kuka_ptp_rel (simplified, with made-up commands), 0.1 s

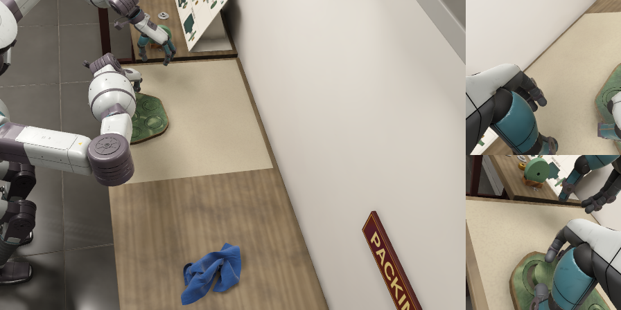R joints -42 145 83 128 65 -63 62, 607 74 31, 0 0 -100, 77 64 0, 26, tips 24 25 135, 26 88 136, 9 56 78. L joints 138 59 -87 118 76 -70 44, 725 180 121, 1 0 -100, -94 34 -1, 62, tips 21 -17 153, 30 -99 155, 6 -99 155. Torso joints 262. Base. Camera 490 -1455 1456, 23 62 -75, 97 -24 10

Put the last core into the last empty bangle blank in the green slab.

R: PTP_REL {A1 -0.05, A2 0.29, A3 -0.07, A4 -0.07, A5 -0.18, A6 -0.03, A7 0.26}
R: GRIP(11.2)
L: GRIP(61.9)
